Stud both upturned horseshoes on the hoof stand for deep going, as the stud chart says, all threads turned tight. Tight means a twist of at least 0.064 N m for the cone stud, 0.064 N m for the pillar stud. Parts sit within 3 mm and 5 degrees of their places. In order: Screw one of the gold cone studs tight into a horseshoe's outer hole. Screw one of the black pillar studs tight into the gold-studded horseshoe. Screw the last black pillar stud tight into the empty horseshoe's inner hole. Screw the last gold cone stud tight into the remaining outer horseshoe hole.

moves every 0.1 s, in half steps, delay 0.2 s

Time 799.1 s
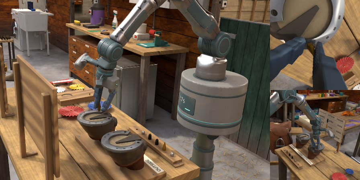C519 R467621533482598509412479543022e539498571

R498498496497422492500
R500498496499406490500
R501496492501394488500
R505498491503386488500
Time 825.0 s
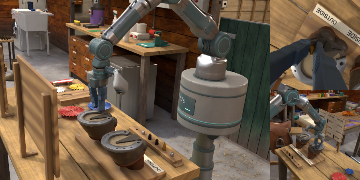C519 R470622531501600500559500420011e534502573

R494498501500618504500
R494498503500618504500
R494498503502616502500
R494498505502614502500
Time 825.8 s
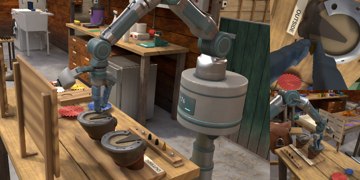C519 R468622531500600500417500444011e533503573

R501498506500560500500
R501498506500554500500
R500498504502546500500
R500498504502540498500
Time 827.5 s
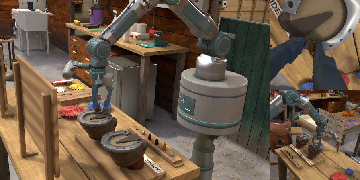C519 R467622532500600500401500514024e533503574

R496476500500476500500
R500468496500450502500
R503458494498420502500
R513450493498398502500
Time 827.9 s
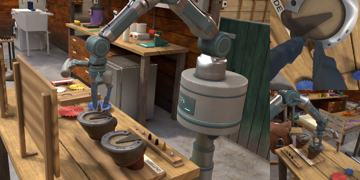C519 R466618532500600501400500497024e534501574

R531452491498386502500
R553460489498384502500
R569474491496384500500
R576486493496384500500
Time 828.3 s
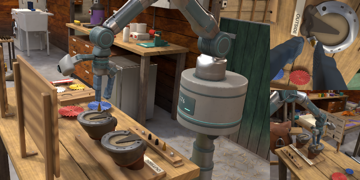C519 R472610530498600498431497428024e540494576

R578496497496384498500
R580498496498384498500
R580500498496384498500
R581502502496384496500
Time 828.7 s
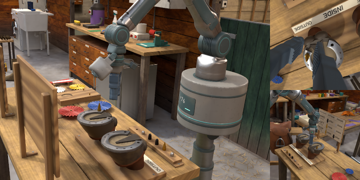C519 R488608528500600495507495400024e548486577

R577506505497384494500
R575510507499384494500
R573516507499384494500
R571520509499384494500
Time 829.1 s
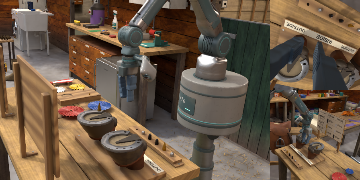C519 R504610529505600495578493438024e554482577

R563526510499384494500
R557532511499384494500
R549540509501384494500
R543548510504384496500
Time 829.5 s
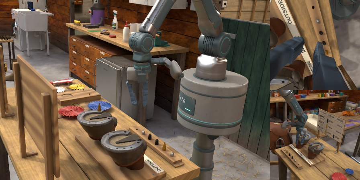C519 R517616530510600502598490516024e557482574

R533554509504386496500
R523556508504386496500
R513558509504384496500
R507558505504384498500
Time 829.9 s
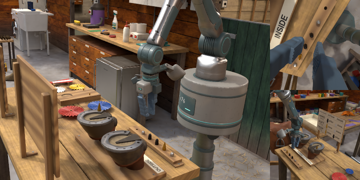C519 R524627532507599511554487583024e557487567

R500552504502384500500
R496542502502388500500
R496528500502406502500
R496518498502430502500
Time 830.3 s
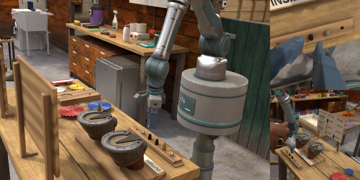C519 R524638532497599515476484596024e556493560

R498508500500462502500
hold
hold
hold
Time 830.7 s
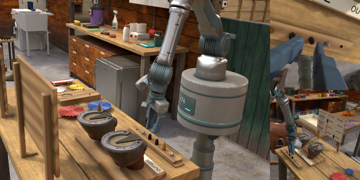C519 R523641532491599514446483582024e556494558

R500512504
R499526508500502500500
R497536508
R497536508500502500500
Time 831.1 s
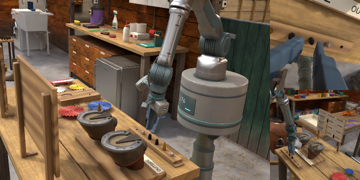C519 R523644532491599514446483583024e555496557

R501532508
R501524506
R502514502
R502506500
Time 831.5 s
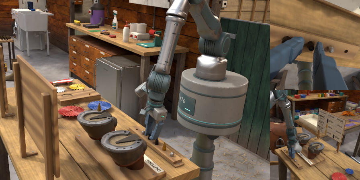C519 R522651533491599515447483583024e552501554

R502502500
hold
hold
R500498502498500500476
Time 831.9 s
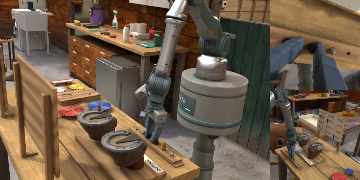C519 R523652533491599515447483583024e552502553

hold
hold
hold
hold
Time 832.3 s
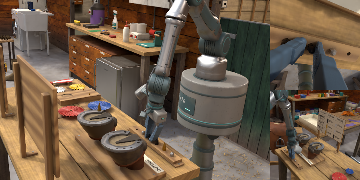C519 R522652533491599514447484583012e552502554

hold
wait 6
R500488502
R500476502
R500456502
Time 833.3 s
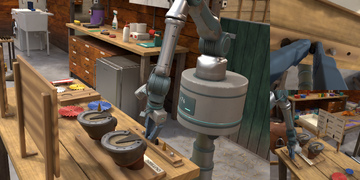C519 R522652533491599514447484583012e552501554

R500438504
R496416502
R492400499
R481388492502500500500
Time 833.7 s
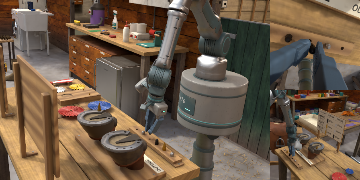C519 R522640533491599513447484583012e556493559

R471386487
R452394480
R435408474
R416430466
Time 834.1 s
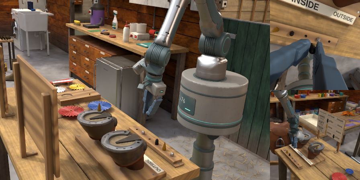C519 R516618530491599514447483583012e562483569

R406452459
R397478456
R398494458
R412508464
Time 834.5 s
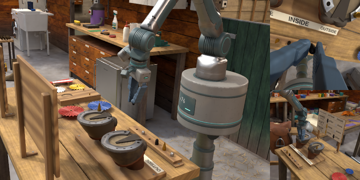C519 R498607521492599515447483583012e555487568

R431514472
R458518484
R477520494
R492512499
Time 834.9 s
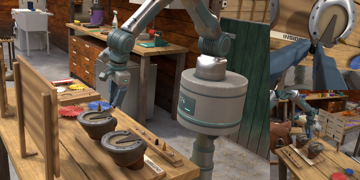C519 R483610514492599515447483583012e546498563

R498504502
hold
R502498504
R500500504
R499510506500500502500
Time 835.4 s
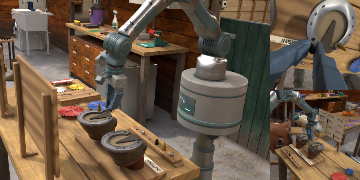C519 R482612514491599514447483583012e545499562

R495522511502502502500
R493530513502502502500
R493528511
R497522508
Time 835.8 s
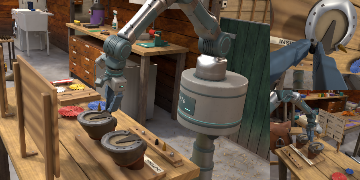C519 R480616515491598515448482583012e544501561

R501516506
R502510502
R502506502
hold
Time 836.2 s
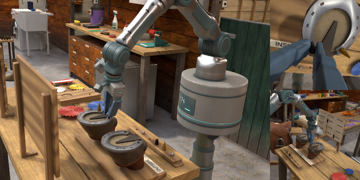C519 R480620516490598515448482583012e543503560

hold
R502498504500524500500
R505498506500552500500
R507498505500584500500
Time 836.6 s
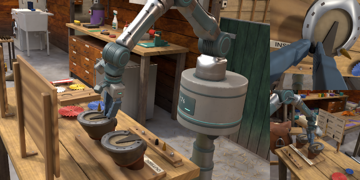C519 R480621516491598516453482586012e542504560

R508498503498606502500
R510498503498618502500
R510498501500622500500
R510498499500622500500
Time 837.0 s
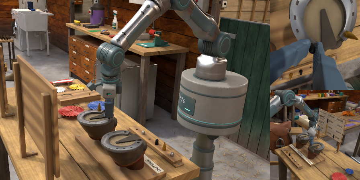C519 R481621516503598518519482597012e539508560

R510500497498622500500
R508500495498622502500
R505500493498620500500
R503500494500620500500
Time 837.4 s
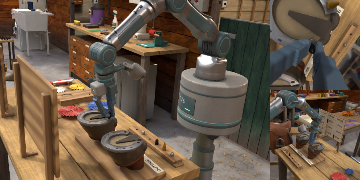C519 R483621515516598509586482547012e536509562

R501500494500622500500
R499500494500622502500
R497500494498620502500
R495500494498620502500
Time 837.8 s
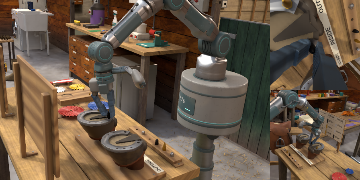C519 R483621513517598494592482465012e535506566

R496500496498622500500
R494500499500622500500
R494500501500620500500
R492498501500618502500
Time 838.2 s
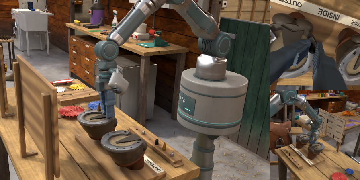C519 R481621512506598483532482407012e538500569

R492498503500616502500
R494498505500612502500
R495498507498608502500
R497498506498604500500
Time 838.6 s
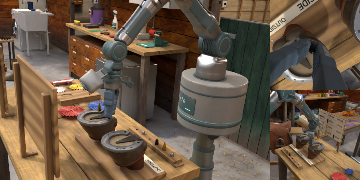C519 R480621512491598485453482414012e542497569

R497498508498604500500
R499498508500606500500
R499498510500610502500
R501498510500608502500
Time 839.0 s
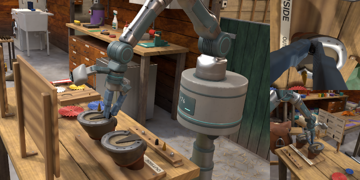C519 R479621513483598494406482470012e544497566

R501498510500590502500
R501498508500564500510
R499498506500534500500
R496498504
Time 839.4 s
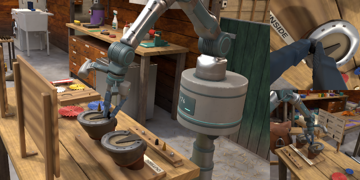C519 R479621515483598506407482531012e544499563

R498496504
hold
hold
hold
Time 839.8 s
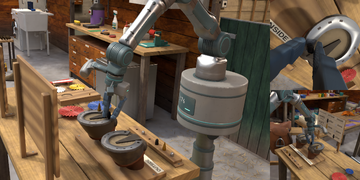C519 R478621515483598507409482536022e544500563

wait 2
R500496500498476498500
R498496498498448496500
R500496496499420492500
R501498494501400490500
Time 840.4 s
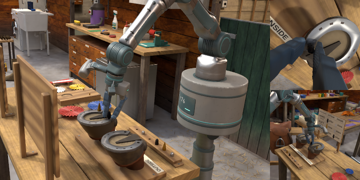C519 R478621514484599503403483520022e544499564

R503498490501388490500
R505498491503384490500
R507498493505382491500
R510498497507378491500
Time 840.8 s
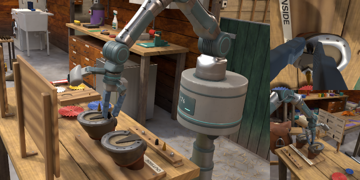C519 R478621512491600496415490448022e542500565

R512496497509378493500
R514498499510378495500
R514498503508376497500
R513496505504376498500
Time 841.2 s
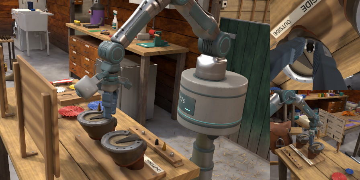C519 R480621511499600499485498401022e540503564

R511496507502378498500
R509496509500378498500
R509498511500378498500
R507498511500378500500
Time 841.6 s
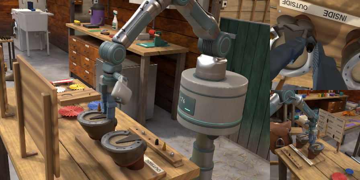C519 R482621512500600500567500426022e541502564

R505498514500378500500
R503496514500376498500
R499496514502376498500
R497496512502378500500
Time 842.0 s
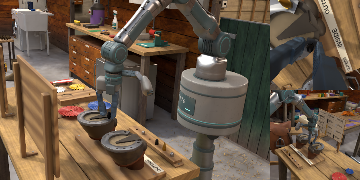C519 R483621514500600499600500505022e541500565

R495498513502378500500
R495498511500378500500
R493498509500378500500
R491496507500378500500
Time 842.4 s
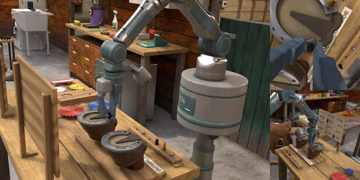C519 R482621516500600500560500580022e541500566

R492496503502394500500
R496498500502420500487
R500498498500452500500
R502498498500480500500
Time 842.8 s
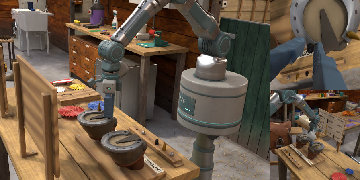C519 R480621516500600500490500599021e540501566

hold
hold
R502496502498526502496
R504496502498554502500
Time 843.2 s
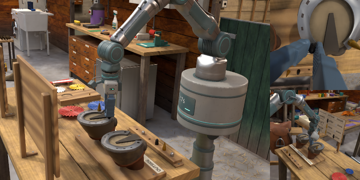C519 R480621516500600501481499598012e540502565

R506496501498584500500
R506496499498606500500
R508496499498620500500
R506496497498622500500
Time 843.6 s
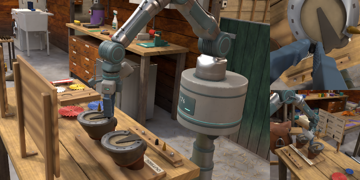C519 R481621515500600501535499594012e540501565

R506496495496622500500
R504496496496622502500
R504496496498622502500
R501496494498622502500
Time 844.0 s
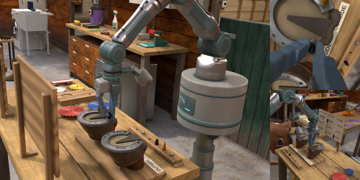C519 R482621514500600501594500533013e541501565

R499496494498622502500
R498496496498622502500
R498496496498622502500
R496496496498622504500
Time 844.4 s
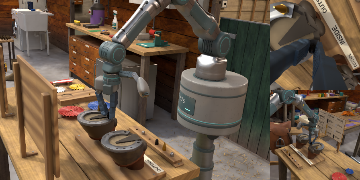C519 R482621513501600501586500449013e540502564

R496496498498622504500
R494496501498620504500
R494496501500622502500
R494496503500622502500
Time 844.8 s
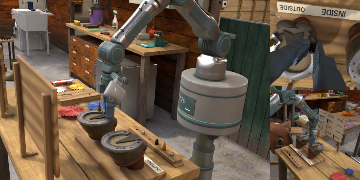C519 R481621512500600500516500401013e540503564

R494496505500622502500
R497496506500622502500
R497496506500622502500
R499496508502622502500
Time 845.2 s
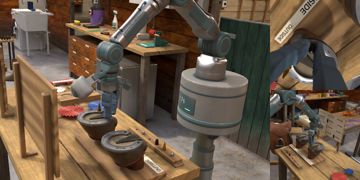C519 R480622513500600499434500425012e539503564

R499496508502622500500
R501496508500618500500
R501496506500598500500
R503496506500570500510
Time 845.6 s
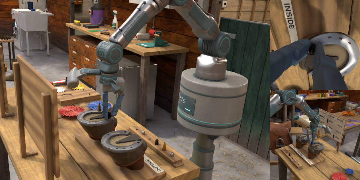C519 R479622514500600500400500501012e539503565

R500496504500538500500
R498496504
R498498504
hold
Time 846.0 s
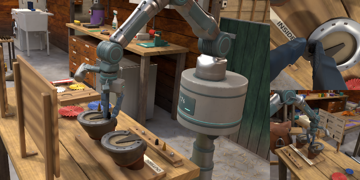C519 R479621514499600500406499535023e539503565

hold
hold
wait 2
R500496502500476498500
R498496498500448498500
